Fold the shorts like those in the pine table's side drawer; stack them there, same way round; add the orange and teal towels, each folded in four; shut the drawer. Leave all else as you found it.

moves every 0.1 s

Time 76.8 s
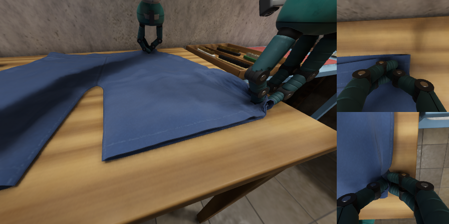C541 R541526293500600501596500529000t500484644i512499645m488499645e615477284 L481526382489595528598506520000t500495642i512500646m488490642e444480306 E500540

L501503501
hold
hold
hold
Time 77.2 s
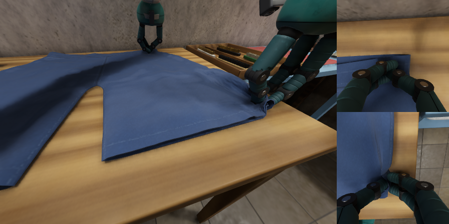C541 R541526292500600500596500529000t500484644i512499645m488499645e615477284 L481526382489595528598506520000t500495642i512500646m488490643e444479306 E500540

hold
R501503500
L500504501
R501502500
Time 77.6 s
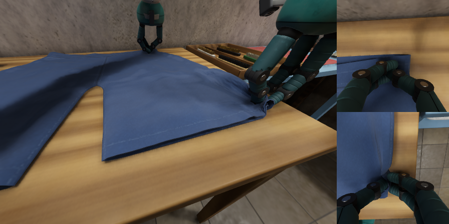C541 R541526292500600500596500529000t500484644i512499645m488499645e615477284 L481526382489595528598506520000t500495642i512500646m488490642e444480306 E500540

hold
hold
L501503501
hold
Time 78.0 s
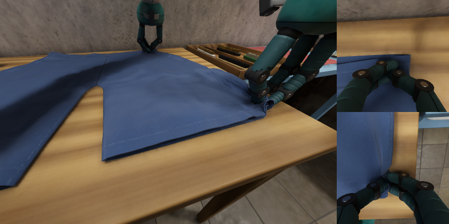C541 R541526292500600500596500529000t500484644i512499645m488499645e615477284 L481526382489595528598506520000t500495642i512500646m488490643e444479306 E500540

hold
hold
hold
hold
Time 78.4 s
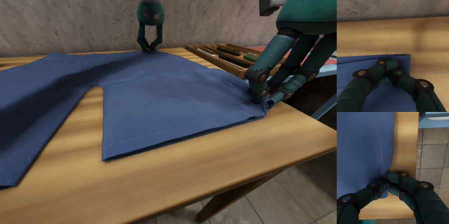C541 R541526292500600500596500529000t500484644i512499645m488499645e615477284 L481526382489595528598506520000t500495642i512500646m488490643e444479306 E500540

L500498500t500486491i500516491m500507498
L500494500t500504499i500499497m500498501
L500489501t500523503i500483500m500487503
L501485501500502501500t500528504i500478501m500484504
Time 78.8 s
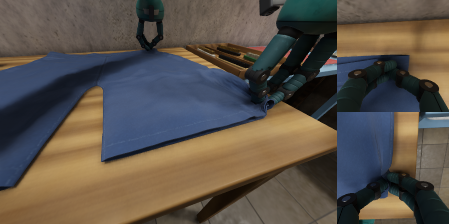C541 R541525292500600500596500529000t500484644i512499645m488499645e615477284 L481523382489595528598505520000t500505642i512494644m488483645e443478306 E500540

L502487501499516505500
L503492501496531510500t500517502i500484501m500493501
L503496502495541513500
L504499502494545514500
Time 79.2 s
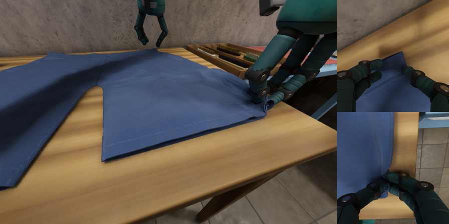C541 R541526292500600500596500529000t500484644i512499645m488499645e615477284 L483520382488595529594520473036t500527646i512474646m488474647e444475307 E500540

L504501502494546514500
L505501502494547514500
L504501502494547514500e502491501
L504500502495547514500e501491502
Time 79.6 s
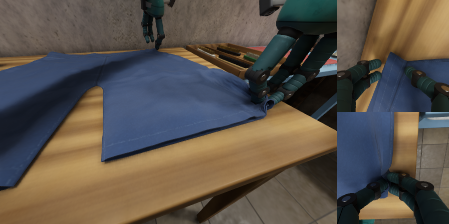C541 R541526292500600500596500529000t500484644i512499645m488499645e615477284 L484520383489595529549530418038t500528646i512473646m488473647e446471307 E500540

L503500502495547513500e499493501
L502501502495547512500
L501500501495547512500
L500500500495547511500
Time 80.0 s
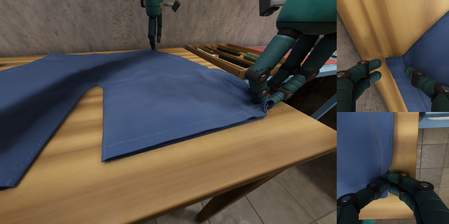C541 R541526292500600500596500529000t500484644i512499645m488499645e615477284 L485520383492595529480527406038t500528646i512473646m488473647e445469308 E500540

L499500500495548510500
L499501501496548510500
L500501501496548510500
L500500500495546510500
